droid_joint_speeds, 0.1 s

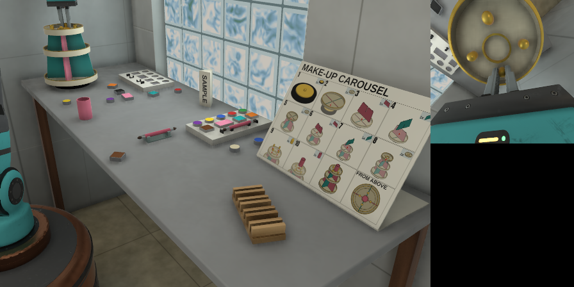R joints -30 11 83 0 86 -11, 676 347 243, 1 0 -100, -65 76 -1, 14. Base. Camera -443 -1094 516, 76 48 -43, 54 -84 0

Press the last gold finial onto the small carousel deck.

[0.00, -0.01, -0.01, 0.00, 0.02, 0.00, 0.74, 0.000, 0.000, 0.00]
